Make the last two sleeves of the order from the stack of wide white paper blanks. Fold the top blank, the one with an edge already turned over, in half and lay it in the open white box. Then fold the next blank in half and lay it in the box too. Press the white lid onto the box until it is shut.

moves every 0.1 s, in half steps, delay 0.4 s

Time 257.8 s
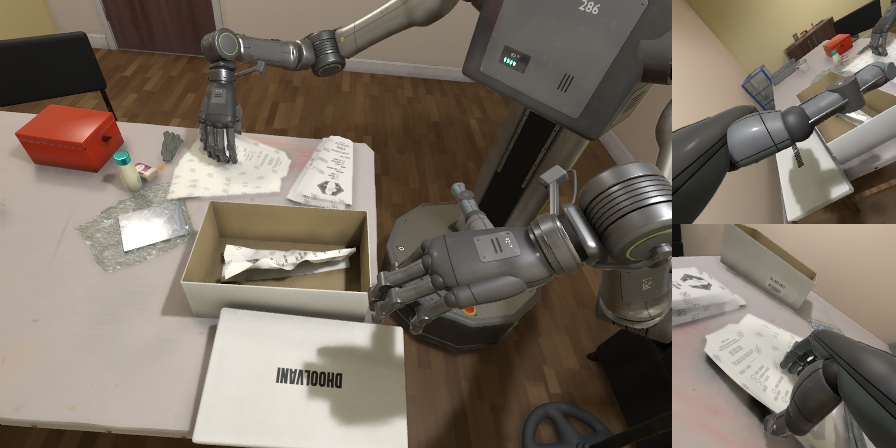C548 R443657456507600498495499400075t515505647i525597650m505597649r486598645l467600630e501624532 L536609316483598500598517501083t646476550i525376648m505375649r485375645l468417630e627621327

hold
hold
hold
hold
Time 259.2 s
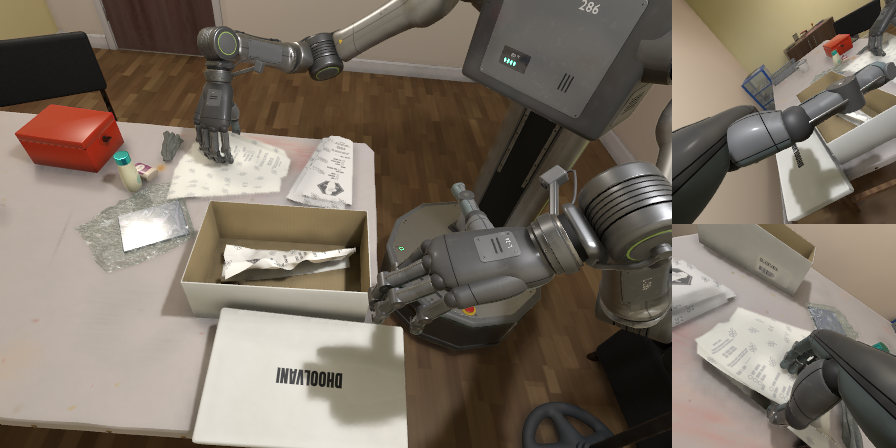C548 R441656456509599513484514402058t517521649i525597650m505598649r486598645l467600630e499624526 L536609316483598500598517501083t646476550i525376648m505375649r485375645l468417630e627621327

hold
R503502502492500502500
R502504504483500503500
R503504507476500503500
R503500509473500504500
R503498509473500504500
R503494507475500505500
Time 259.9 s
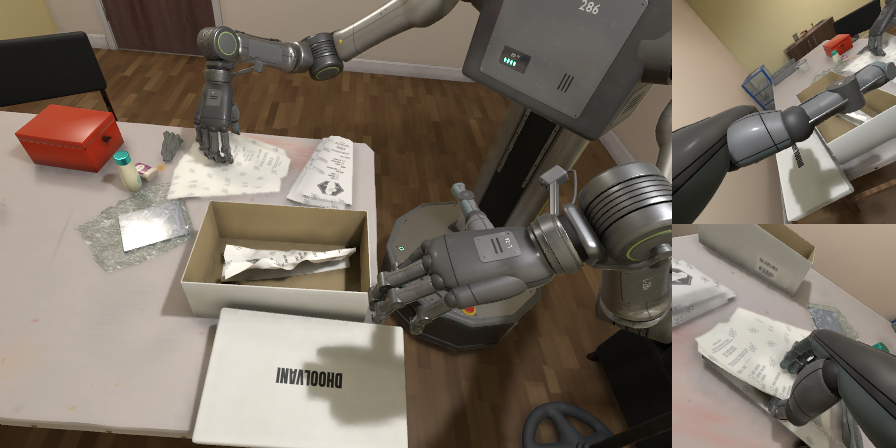C548 R441656456509599511484513402054t518525648i525597650m505598649r486598645l467600630e499624526 L536609316483598500598517501083t646476550i525376648m505375649r485375645l468417630e627621327

R502494504483500503500
hold
hold
hold
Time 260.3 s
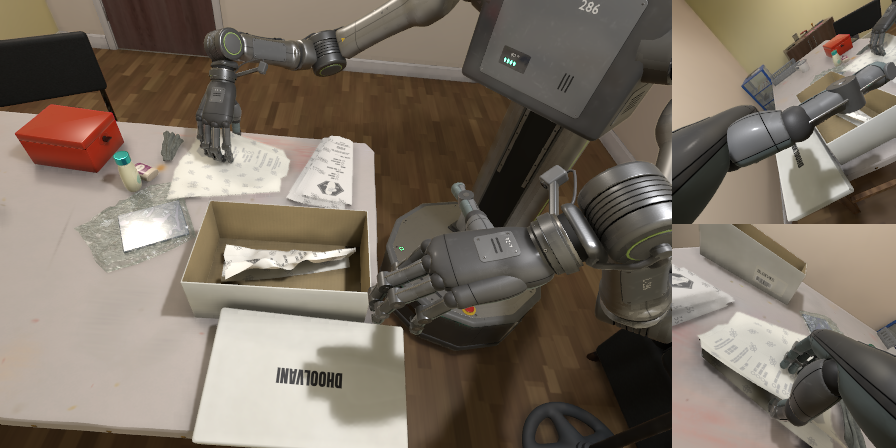C548 R442657456507600497484498401054t518525648i525597650m505598649r486598645l467600630e502625535 L536609316483598500598517501083t646476550i525376648m505375649r485375645l468417630e627621327

Ri500511500m500509500r500511500l502498501
R503496499i500508501m500518501r500518499l502511497
Ri500507501m500518501r500517499
Ri500504500m500516499r500512499l500512496
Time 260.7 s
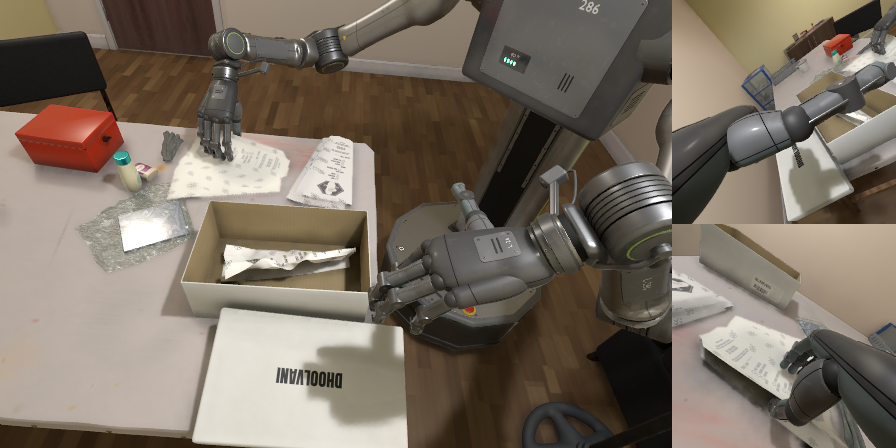C548 R441656456505599489484490402054t518525648i525597650m505598649r486598645l467600630e503625539 L536609316483598500598517501083t646476550i525376648m505375649r485375645l468417630e627621327

Ri500506500r500507500l499507498
Ri500506500r500505500
Ri500505500l499503499
Ri500505499l499505498
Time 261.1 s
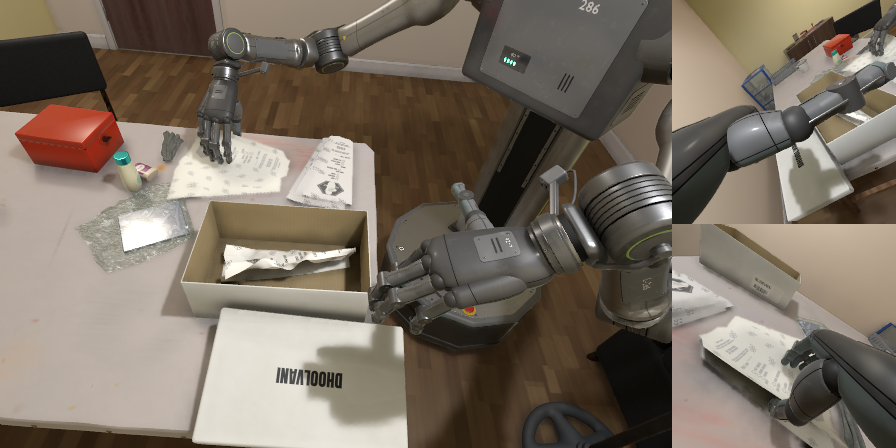C548 R441656456505599490484491402068t518525648i525606650m505615650r485616644l469610628e503625539 L536609316483598500598517501083t646476550i525376648m505375649r485375645l468417630e627621327

Ri500505499
Rl499504498
hold
Ri500502500
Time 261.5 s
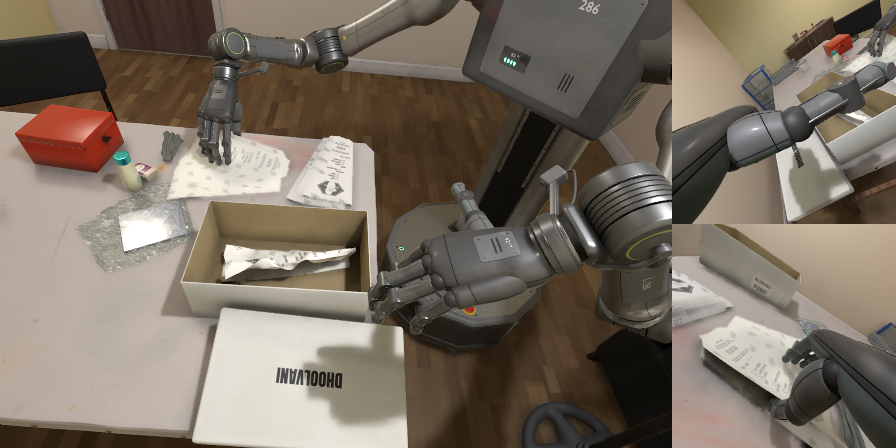C548 R441656456505599490484491402074t518525648i525613650m504622649r485622644l468616626e503625539 L536609316483598500598517501083t646476550i525376648m505375649r485375645l468417630e627621327

Ri500502500
Ri500502500
R503500499503500499500i500502500
R503500499510500500500
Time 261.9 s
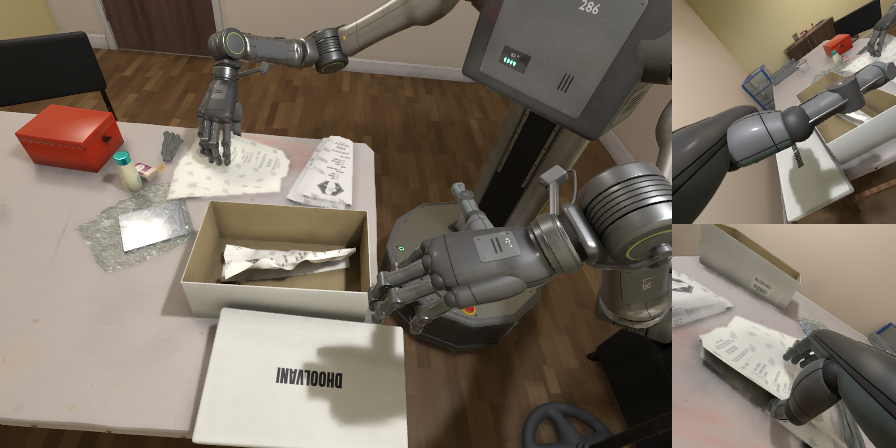C548 R441656456505599490484491402077t518525648i525619649m504622649r485622644l467618625e503625538 L536609316483598500598517501083t646476550i525376648m505375649r485375645l468417630e627621327

R501502498516500498500
R502502497518500498500
R501500498517500497500
R503498499
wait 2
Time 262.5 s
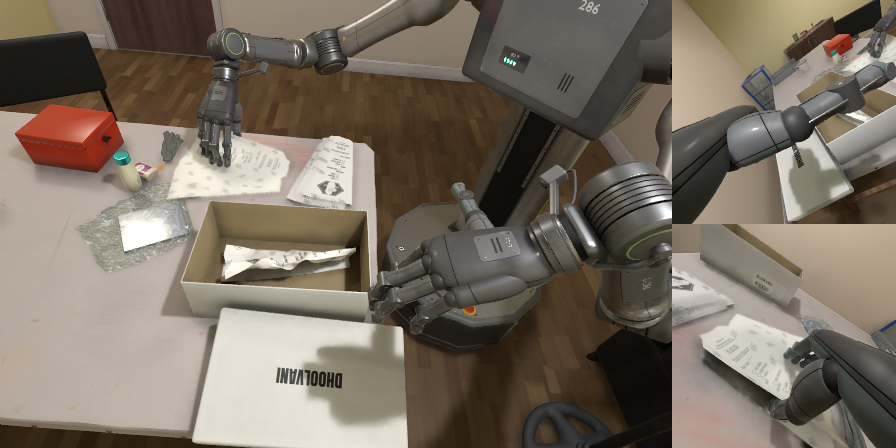C548 R441657456506600494484495401078t518525648i525622649m504622649r485622644l467618625e503625536 L536609316483598500598517501083t646476550i525376648m505375649r485375645l468417630e627621327

hold
Rt499490500
Rt501508500
Rt502512500
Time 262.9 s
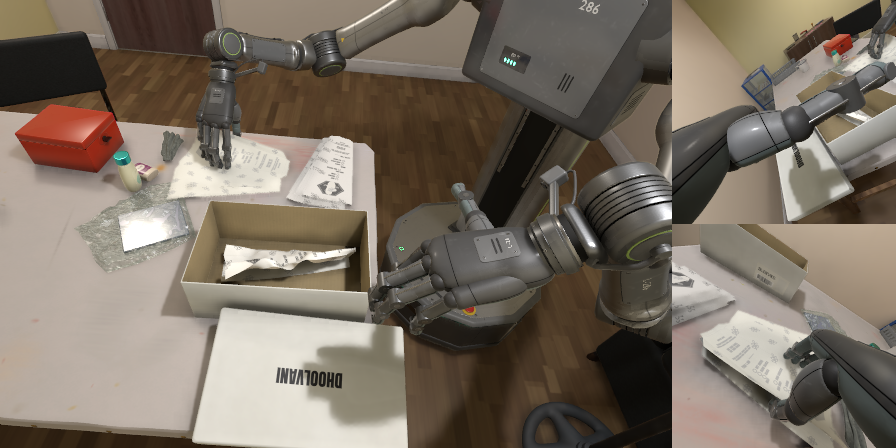C548 R442657457507600501484502401079t518525648i525622649m505622649r485622644l467618625e501624533 L536609316483598500598517501083t646476550i525376648m505375649r485375645l468417630e627621327

hold
hold
hold
hold
hold
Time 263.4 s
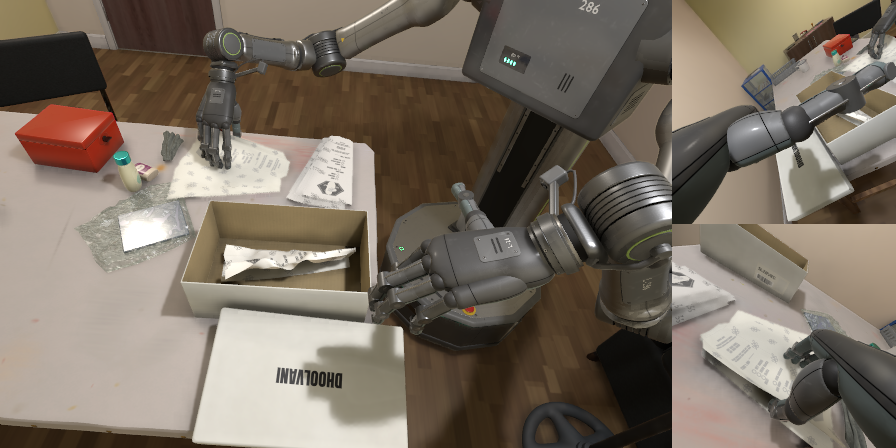C548 R442657456507600501484502401075t518529649i525622649m505622649r485622644l467618625e501624533 L536609316483598500598517501083t646476550i525376648m505375649r485375645l468417630e627621327

hold
R501494498508502498500
R502490497516502498500
R502490497
hold
R500496500503500499500
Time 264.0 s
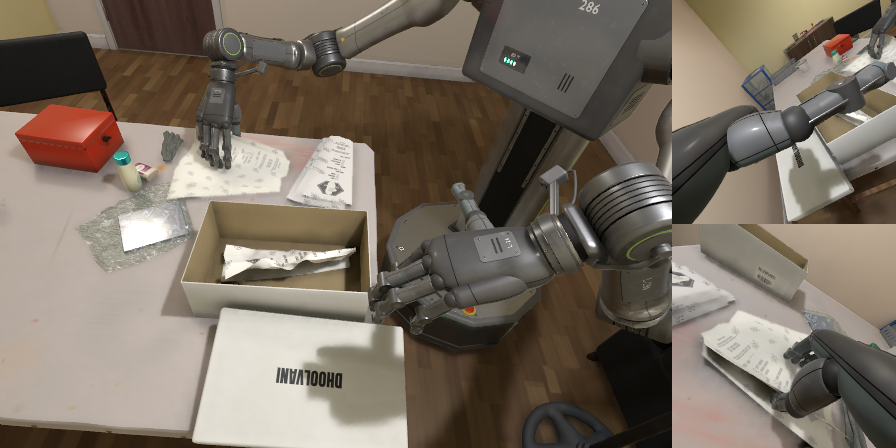C548 R442657457507600501484503401068t519536648i525622649m505623649r485622644l467618625e501624533 L536609316483598500598517501083t646476550i525376648m505375649r485375645l468417630e627621327

hold
hold
hold
Rt499491500
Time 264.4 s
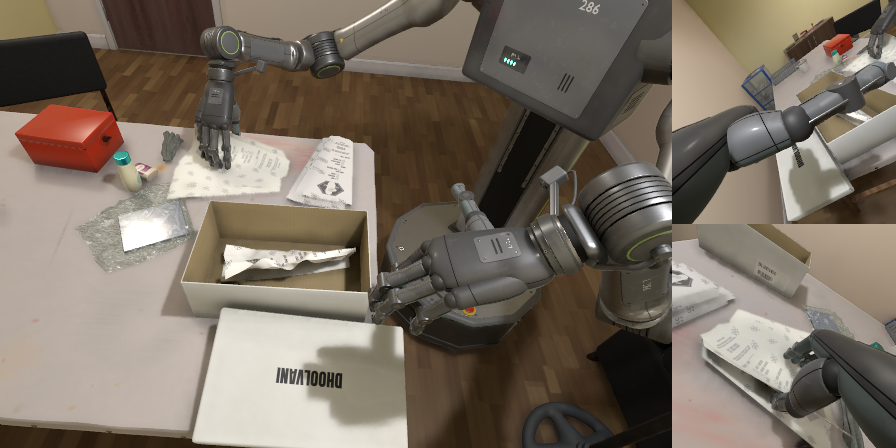C548 R442656456508599508483509402068t519536648i525622649m505623649r485622644l467619625e500624529 L536609316483598500598517501083t646476550i525376648m505375649r485375645l468417630e627621327

Rt500509500
Rt503526495
hold
Rt503518495
hold
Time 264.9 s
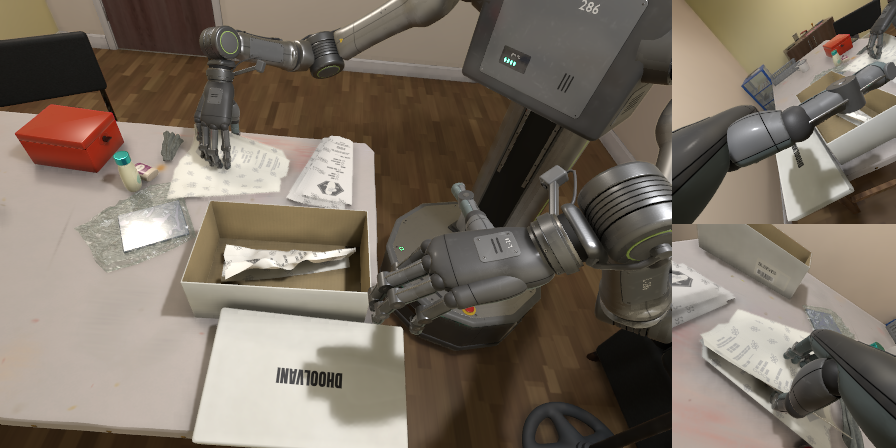C548 R441656456508599508483509402070t519535649i525622649m505623649r485622644l467619625e500624529 L536609316483598500598517501083t646476550i525376648m505375649r485375645l468417630e627621327

hold
hold
hold
R502500497497500501500
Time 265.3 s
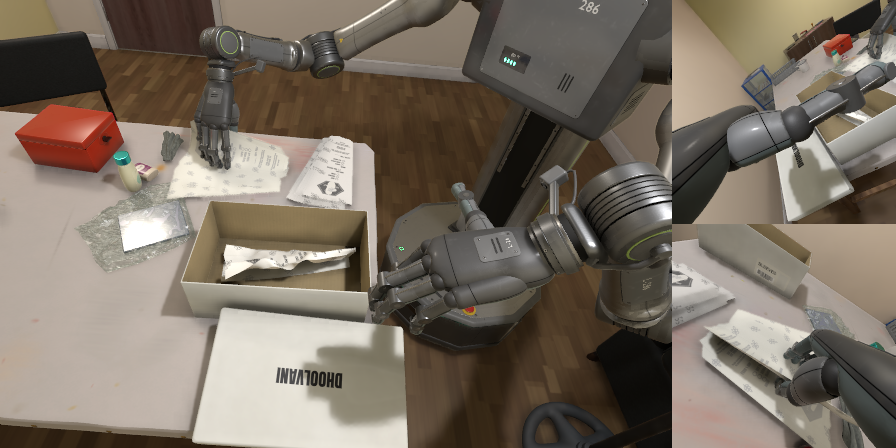C548 R441656456508599508483509402045t522559644i525622649m505623649r485622644l467619625e500624529 L536609316483598500598517501083t646476550i525376648m505375649r485375645l468417630e627621327

R501502491493500503500
R500504486491500503500
R500504486489500502500
hold
R502500494
hold
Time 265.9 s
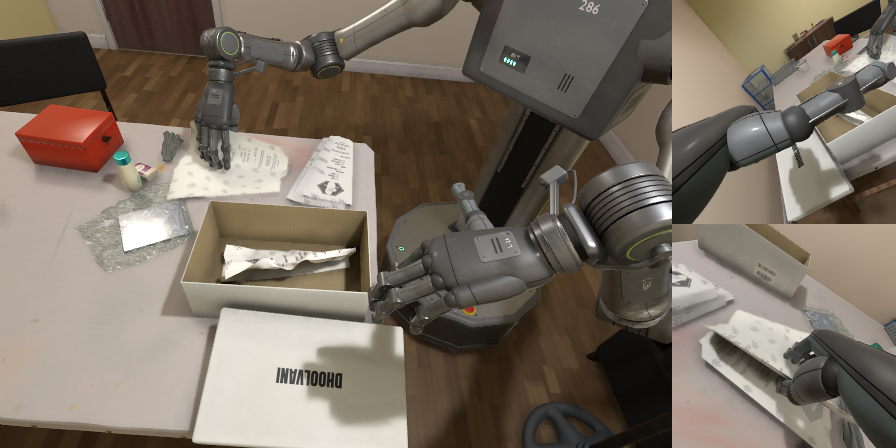C548 R441656455508600506483507402043t523560643i525622649m505622649r485622644l467619625e500624529 L536609316483598500598517501083t646476550i525376648m505375649r485375645l468417630e627621327

hold
hold
Ri500505498m500491501r500491500l500494503
Ri501504498m500486500r500489501l500491504
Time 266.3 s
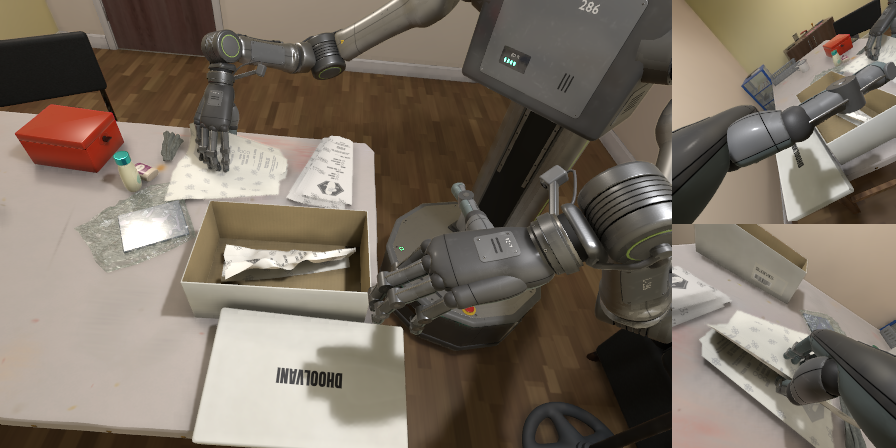C548 R441657453507600501483503401043t523560643i525622649m505622649r485622644l467619624e501625530 L536609316483598500598517501083t646476550i525376648m505375649r485375645l468417630e627621327

Ri501505498r500489500
Ri501506498m500493500
hold
Ri500505498
Ri500500499
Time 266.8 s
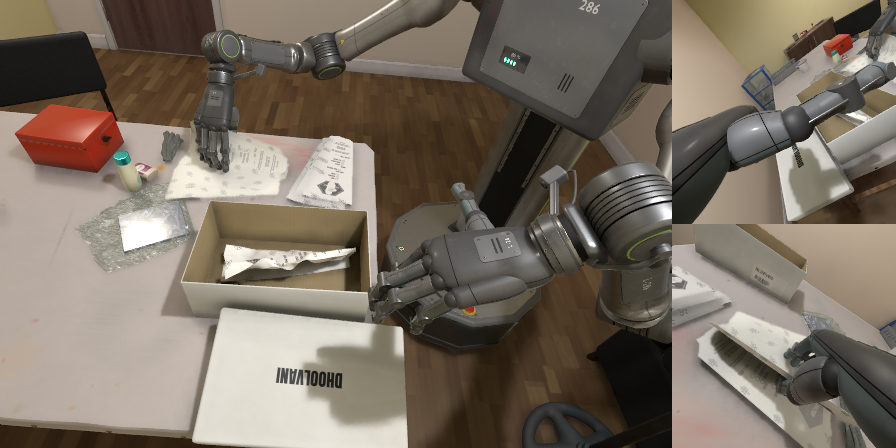C548 R441657453507600501483502401039t523560643i525622649m505612649r485613645l467612628e501625529 L536609316483598500598517501083t646476550i525376648m505375649r485375645l468417630e627621327

Ri500497501
Ri500493502
Ri499491502
Ri500495501
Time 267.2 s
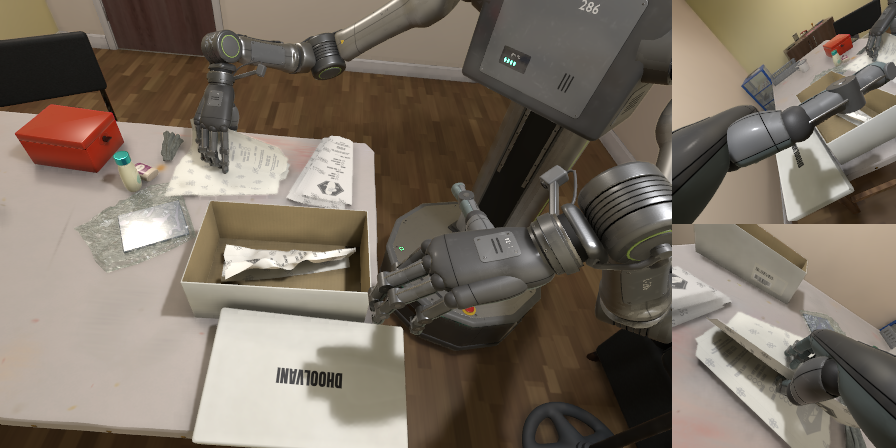C548 R441657453507600501483502401040t523561643i526627647m505609649r486609644l467610628e501625529 L536609316483598500598517501083t646476550i525376648m505375649r485375645l468417630e627621327

Ri500496500
Ri500495500
hold
R501498498i500494500
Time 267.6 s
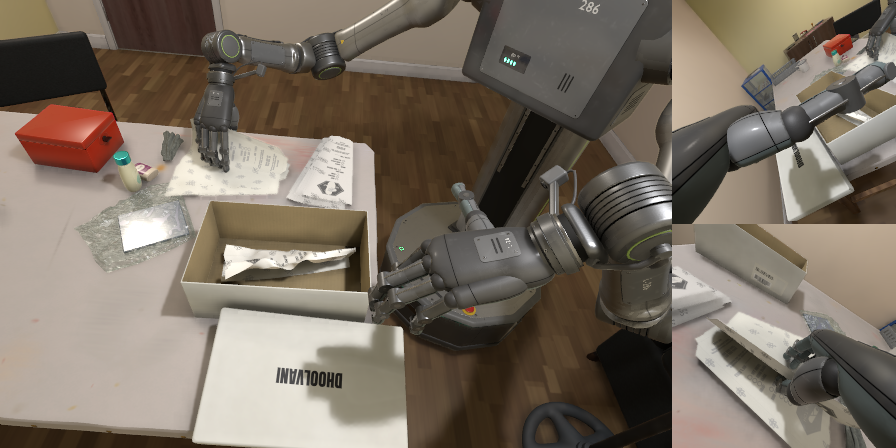C548 R441657453507600501483502401035t523561643i525619649m505609649r486609644l467610628e501625529 L536609316483598500598517501083t646476550i525376648m505375649r485375645l468417630e627621327

R500500493498500499500i500494500
R501500488497500501500
R500500486497500501500
R500500486497500501500
R498498484
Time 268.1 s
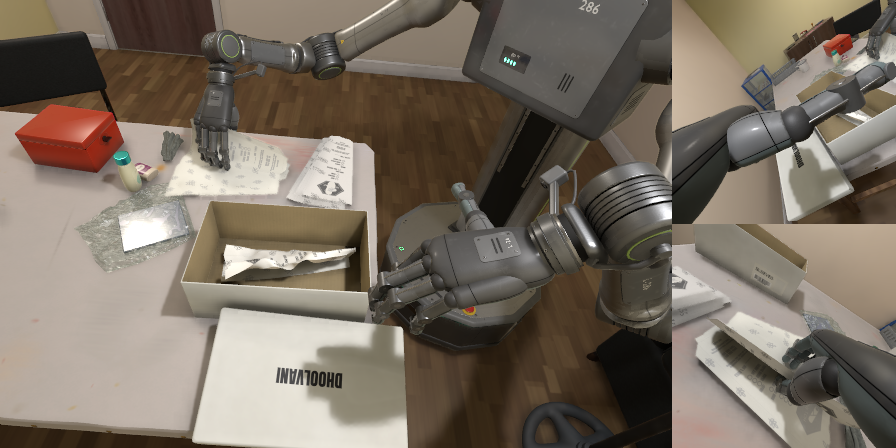C548 R441657453507600501483502401032t523561643i525611649m505609649r486609644l467610628e501625529 L536609316483598500598517501083t646476550i525376648m505375649r485375645l468417630e627621327

R501498488498500499500
R500498493
hold
hold
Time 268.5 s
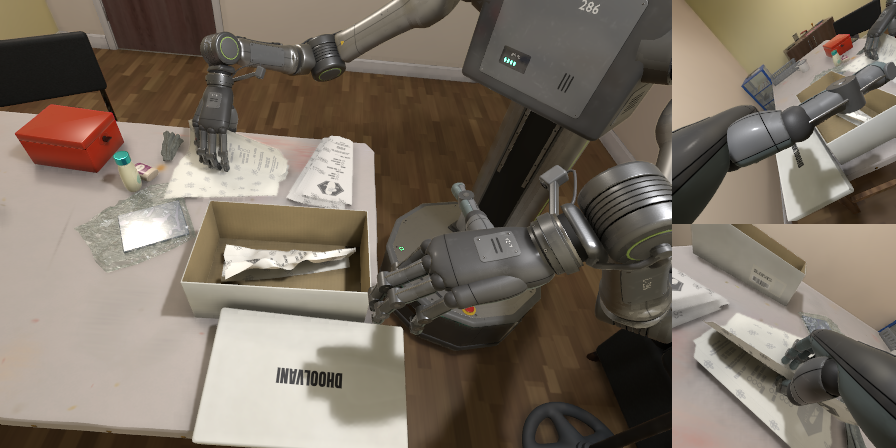C548 R441657451507600499483501401029t523561643i525608649m505607649r486609644l467610628e501625528 L536609316483598500598517501083t646476550i525376648m505375649r485375645l468417630e627621327

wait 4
Ri500496500m500495500r500495500l500496501
Ri500484500m500487500r500486500l498496501
Rl498496501
Rl499496501
Rl500495501
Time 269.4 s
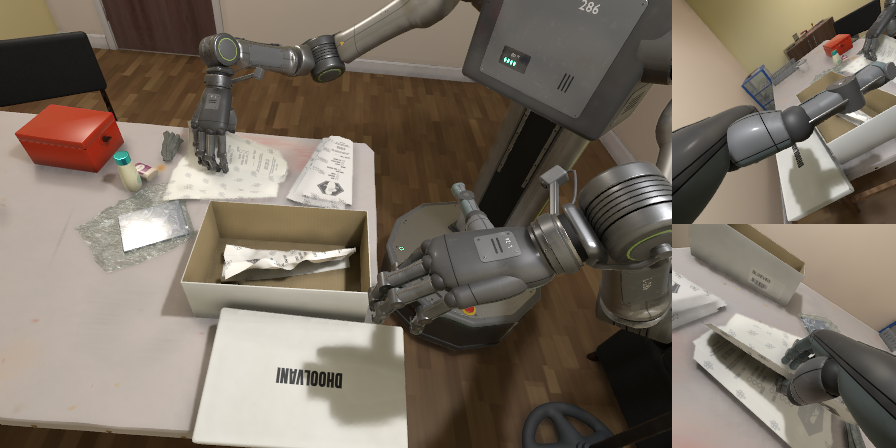C548 R440657449508600499483500401029t523561643i525608649m505607649r486609644l467610628e501625526 L536609316483598500598517501083t646476550i525376648m505375649r485375645l468417630e627621327

hold
Rl501497500
Rl501497500
Rl501497500
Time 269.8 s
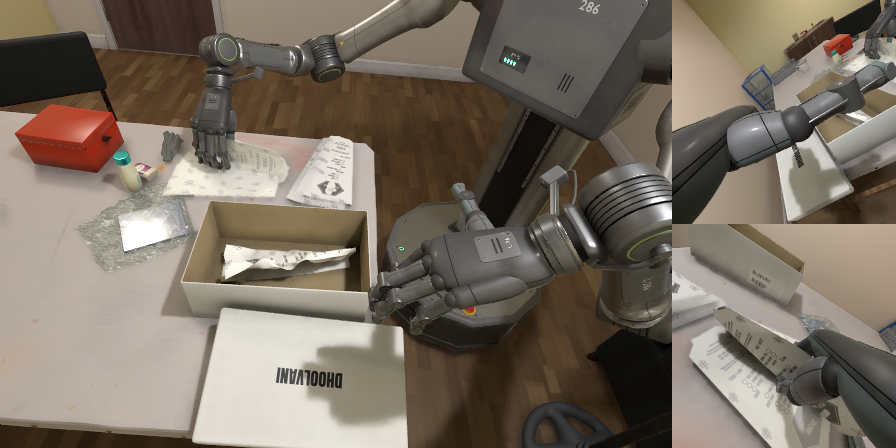C548 R440657449508600499483500401016t523560643i525593649m505596649r486596644l465605630e501625526 L536609316483598500598517501083t646476550i525376648m505375649r485375645l468417630e627621327

Rl501496500
Rl501496500
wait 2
R502496494508508498500
R503494485514516497500
R505490479519520496500
R506490477521520495500
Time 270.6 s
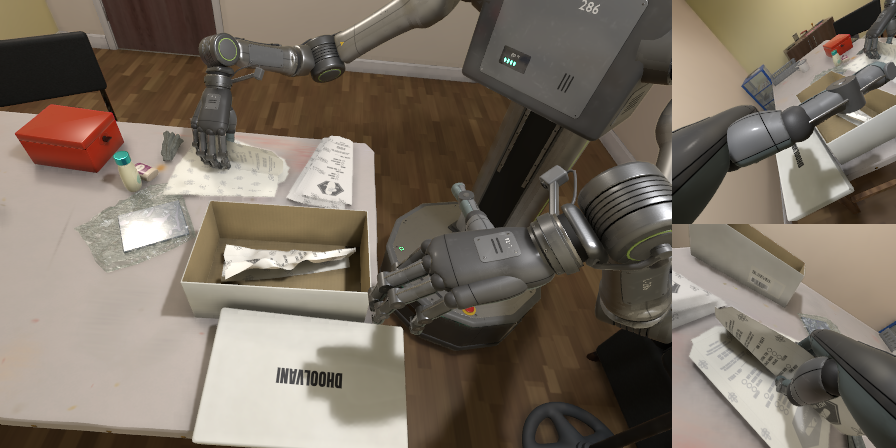C548 R440657449508600499483500401016t523560643i525592649m505595649r486595644l467595630e501625526 L536609316483598500598517501083t646476550i525376648m505375649r485375645l468417630e627621327

R504492483517516497500
hold
hold
R502498501500500500500
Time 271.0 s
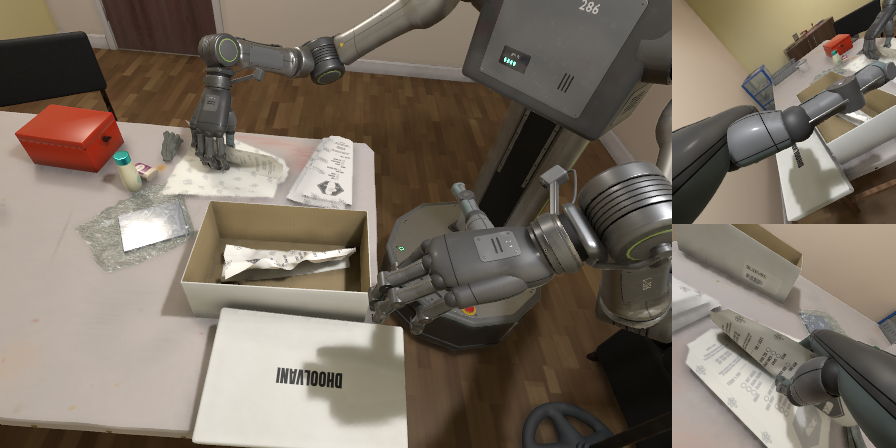C548 R440657448509599505476507403015t523560643i525592649m505594649r486595644l467595630e500626522 L536609316483598500598517501083t646476550i525376648m505375649r485375645l468417630e627621327

hold
R502498501
Rm500499500r500498500
Ri500492500m500491500r499488500l500488500
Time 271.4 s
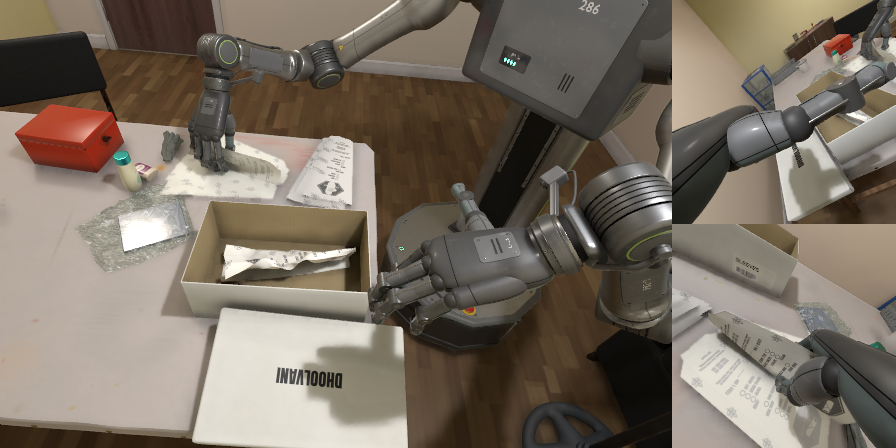C548 R441656446511599511470514406015t523560643i525592649m505594649r486595644l467595630e500626518 L536609316483598500598517501083t646476550i525376648m505375649r485375645l468417630e627621327

hold
Rr500490500l500489500
hold
hold
Rr500499500
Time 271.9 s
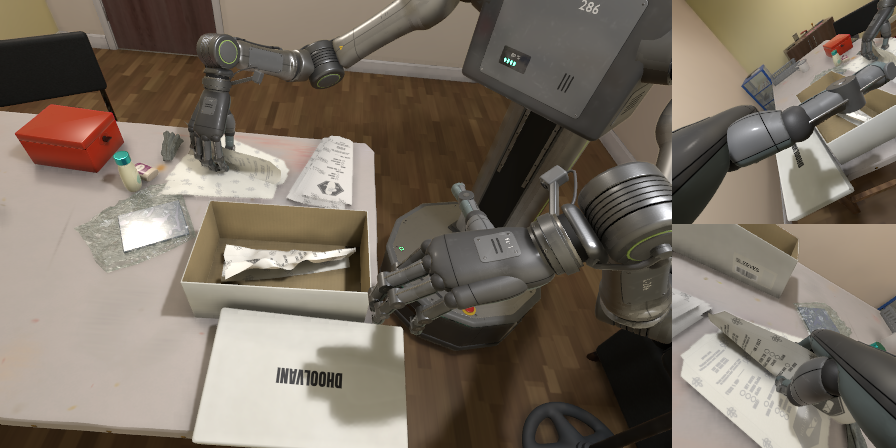C548 R441656446512599511470514406011t523560643i525588649m505590649r485589645l467589631e499625518 L536609316483598500598517501083t646476550i525376648m505375649r485375645l468417630e627621327

hold
hold
hold
hold
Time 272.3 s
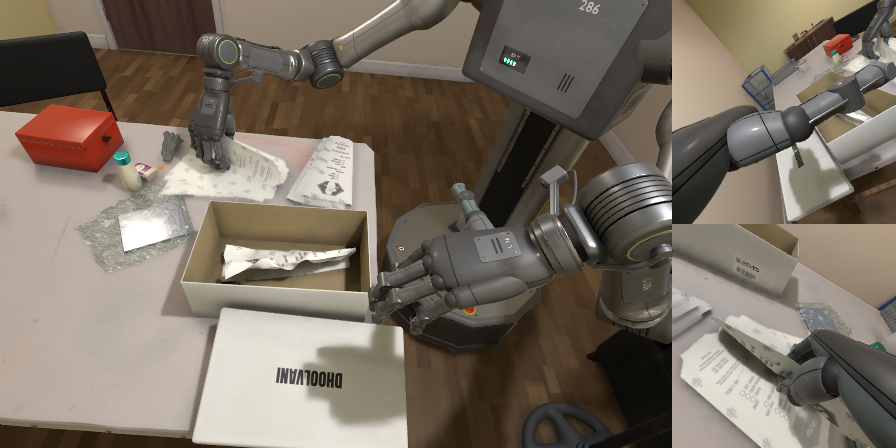C548 R441656446512599511470514406007t523561643i525584649m505586649r485582644l467582631e500626518 L536609316483598500598517501083t646476550i525376648m505375649r485375645l468417630e627621327

hold
R500498500501502496500
R500500500501504491500
R499498494511508488500
R500496490521512487500
R499494487528514487500
R499494487531514487500
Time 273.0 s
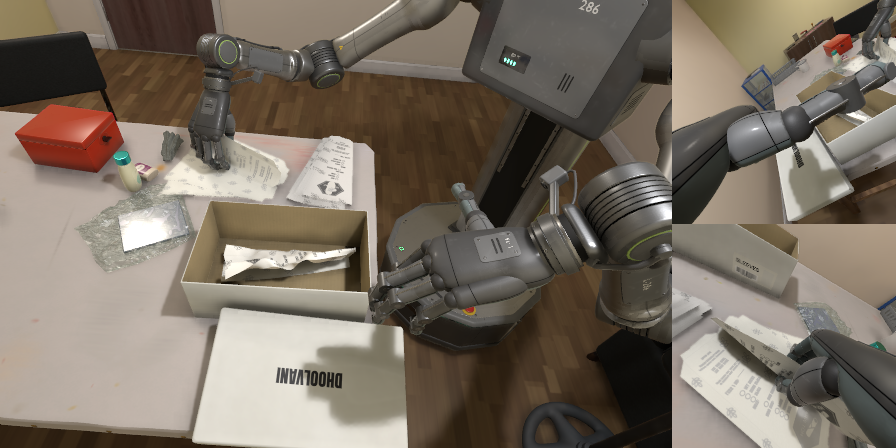C548 R441656446512599511470514406007t523561643i525584649m505586649r485582644l467582631e499625517 L536609316483598500598517501083t646476550i525376648m505375649r485375645l468417630e627621327

R501492488529514489500
R501492488526512491500
R502494494518508495500
hold
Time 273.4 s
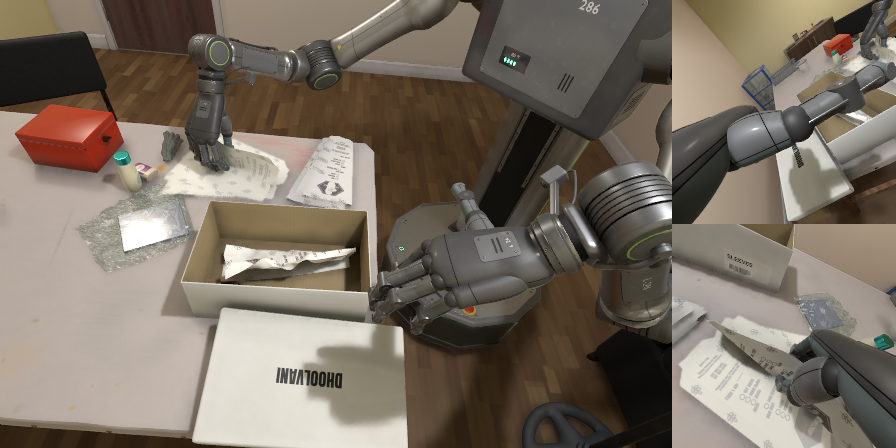C548 R440656445521596519465525410006t523560643i525584649m505585649r485582644l467582631e497623510 L536609316483598500598517501083t646476550i525376648m505375649r485375645l468417630e627621327

hold
hold
R503498499500500500500
hold
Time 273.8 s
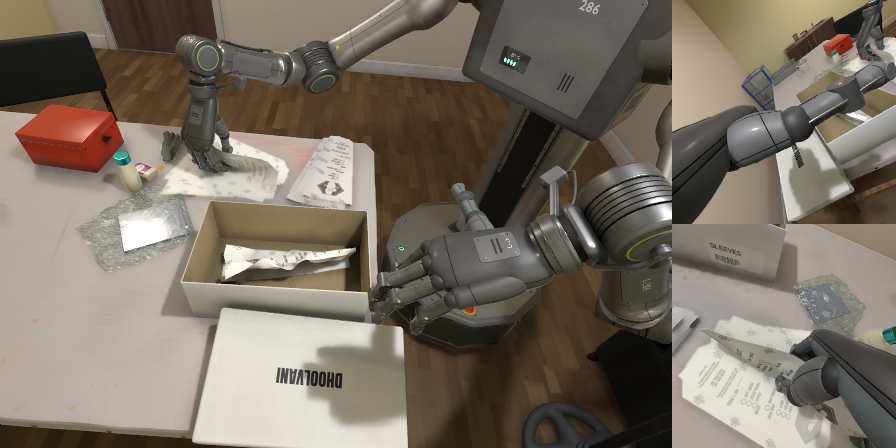C548 R440655444529591531461541418006t523561643i525584649m505585649r485582644l467582631e495619500 L536609316483598500598517501083t646476550i525376648m505375649r485375645l468417630e627621327

R501498498503500499500
R499498497511500495500
R497496493520502492500
R496496488528502487500
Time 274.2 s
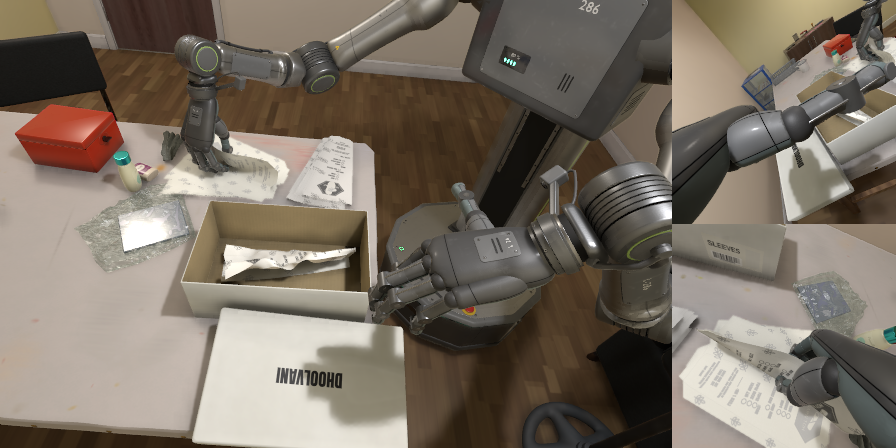C548 R441655444529590533461542418006t523561643i525584649m505585649r485582644l467582631e495619499 L536609316483598500598517501083t646476550i525376648m505375649r485375645l468417630e627621327

R496496485532502485500
R496496485535502485500
R496496488536500486500
R498498489533500486500
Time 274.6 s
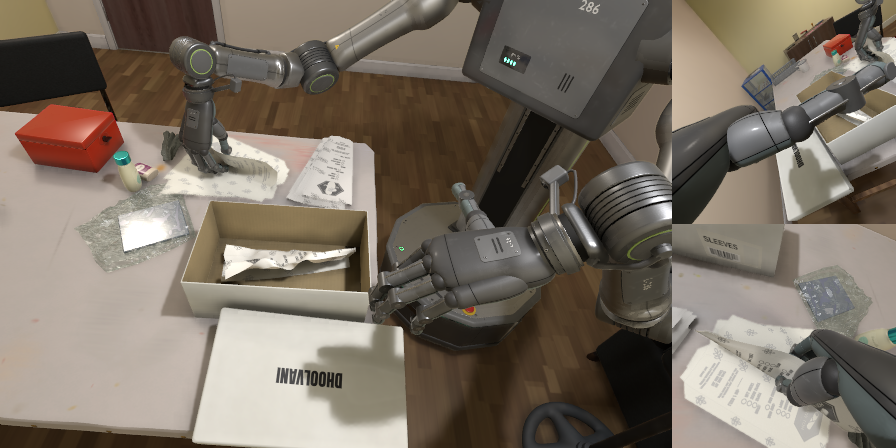C548 R440655443532586539462549422006t523560643i525584649m505585649r485582644l467582631e494617495 L536609316483598500598517501083t646476550i525376648m505375649r485375645l468417630e627621327

R498498492529500489500
R502500497519500493500
hold
hold
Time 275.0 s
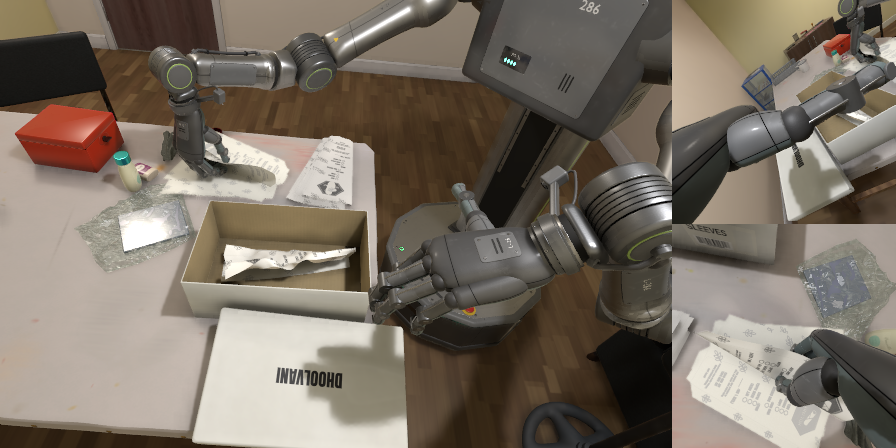C548 R439653441540573555467567434005t523561643i525584649m505583648r485582644l467582631e492607480 L536609316483598500598517501083t646476550i525376648m505375649r485375645l468417630e627621327

hold
hold
hold
hold
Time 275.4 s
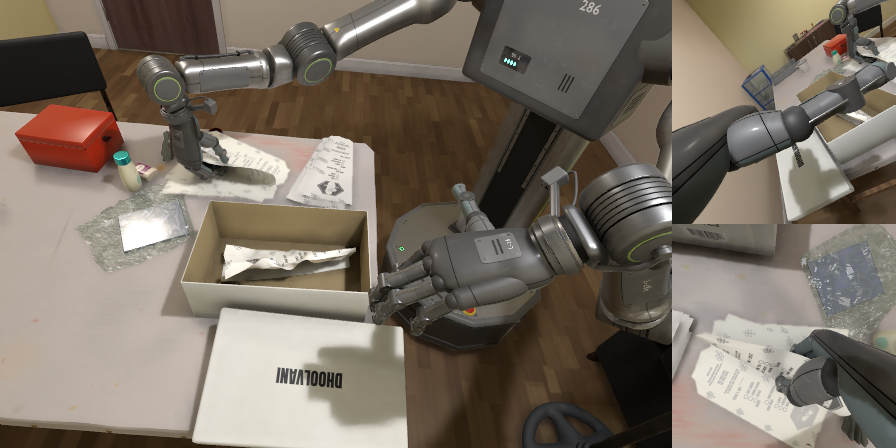C548 R439652440543566562469575442005t523561643i525584649m505582648r485582644l467582631e491597470 L536609316483598500598517501083t646476550i525376648m505375649r485375645l468417630e627621327

hold
hold
Rt502508495
Rt502512492
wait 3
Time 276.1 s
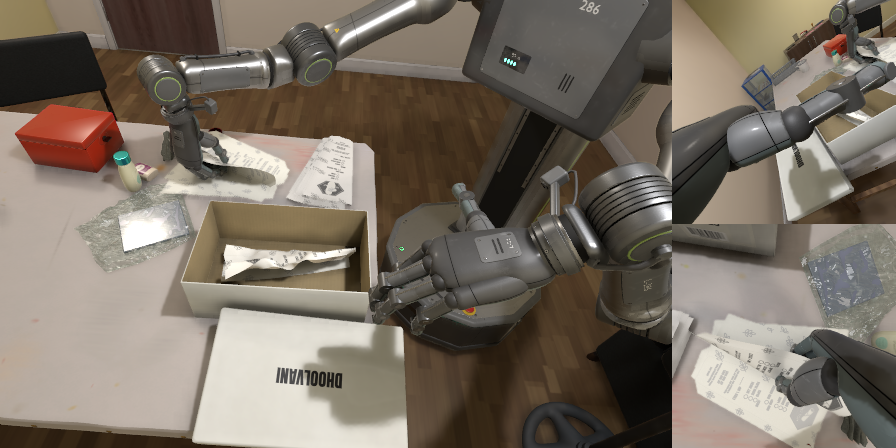C548 R439652440543566562469575442005t523561643i525584649m505582648r485582644l467582631e491597470 L536609316483598500598517501083t646476550i525376648m505375649r485375645l468417630e627621327

hold
hold
hold
hold
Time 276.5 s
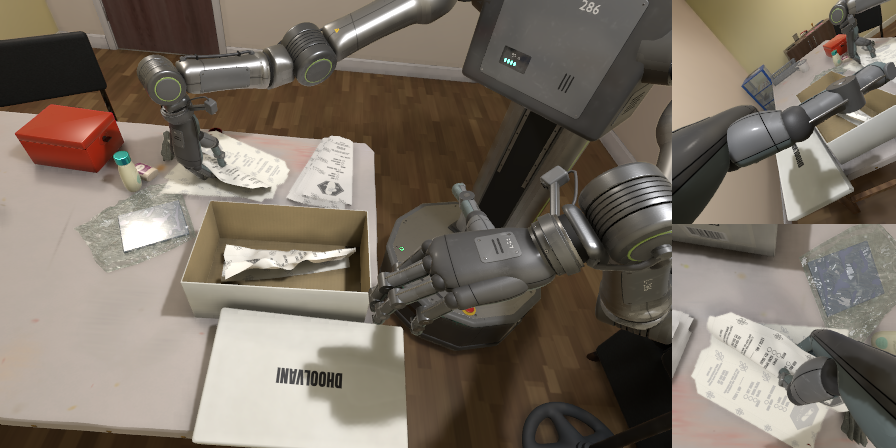C548 R439652440543566562469575442000t525572636i525584649m505582648r485582644l467582631e491597470 L536609316483598500598517501083t646476550i525376648m505375649r485375645l468417630e627621327

L486498517499508502500
L469498535497516501500
L447496561497528501500
L430496578497536498500
L419496590497542498500
L416496595496544499500
L416494595496544499500
L416494595496544499500
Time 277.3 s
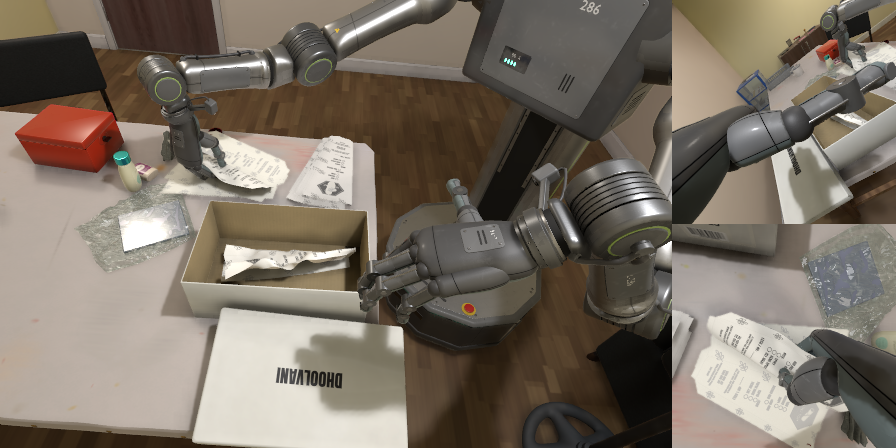C548 R439652440543566562469575442000t525572636i525584649m505582648r485582644l467582631e491597470 L532609321482598501598518493083t646476550i525376648m505375649r485375645l468417630e622621330

L416496595497546501500
L419500595497546501500
L422508597496542502500
L427516598494540501500
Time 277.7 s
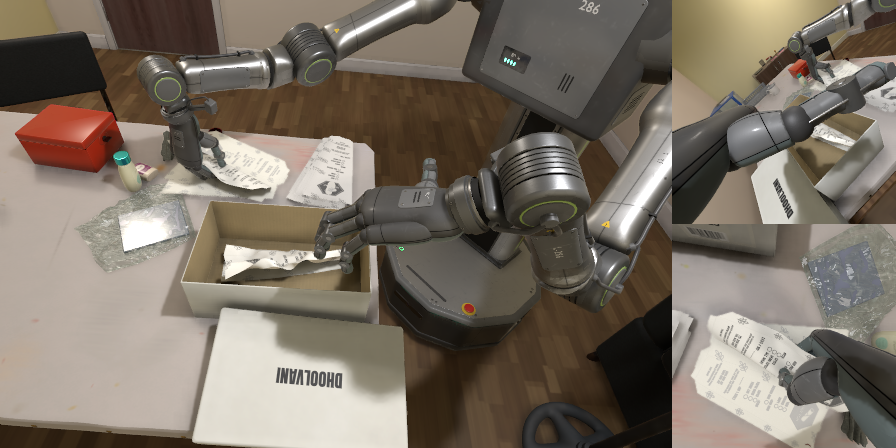C548 R439652440543566562469575442000t525572636i525584649m505582648r485582644l467582631e491597470 L517609337484599503593516467083t646476550i525376648m505375649r485375645l468417630e605619340

L430528603494536501500
L435534603494534501500
L438542605496532502500
L441546605496532502500
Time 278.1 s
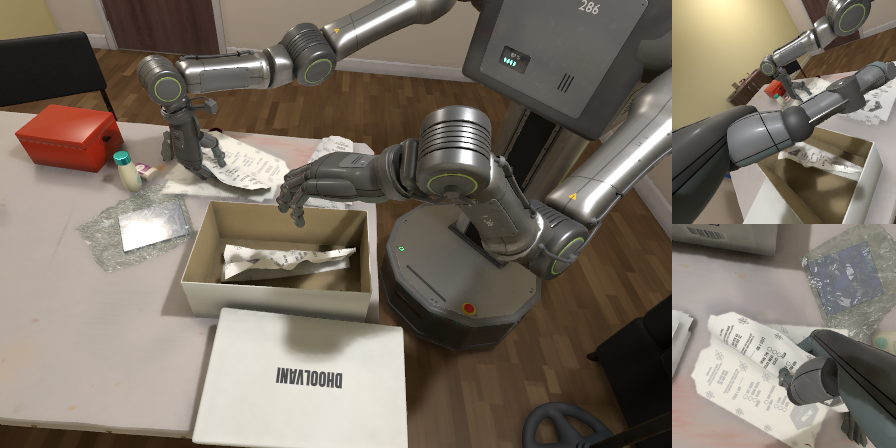C548 R439653440543566562469575441000t525572636i525584649m505582648r485582644l467582631e491597470 L503609353486599505581514443083t646476550i525376648m505375649r485375645l468417630e590613352

L443550606496532502500
L444550604493532503500
L447554599493530503500
L452556588495528504500
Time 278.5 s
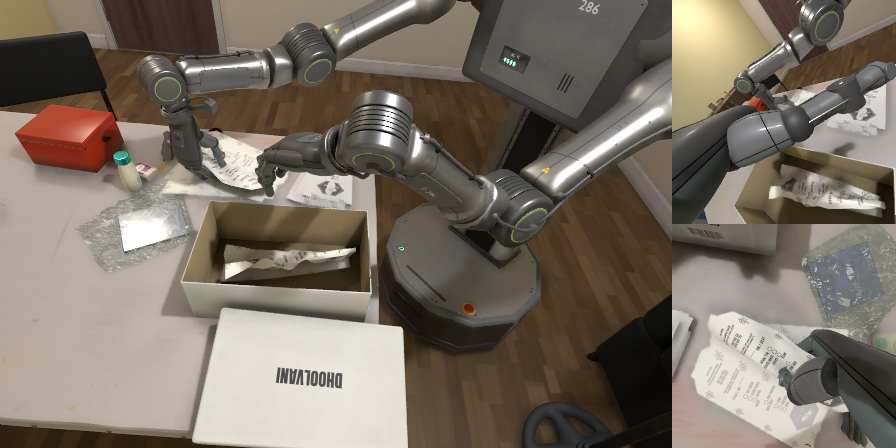C548 R439653440543566562469575441000t525572636i525584649m505582648r485582644l467582631e491598470 L490615371487599504566512426083t646476550i525376648m505375649r485375645l468417630e580609365

L463562569496522502500
L470566547497516501500
L480570530497510501500
L485572519499506502500
